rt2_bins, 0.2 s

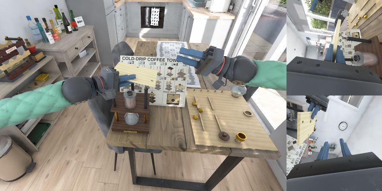R 597 -187 433, 34 93 18, -52 3 85, 36. L 619 -8 328, 50 -84 -19, -8 17 -98, 10. Base. Camera 144 -9 652, 75 -7 -66, -9 -100 0

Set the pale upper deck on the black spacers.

0 128 128 128 128 128 128 172 132 135 123 105 119 139 252 128 128 128
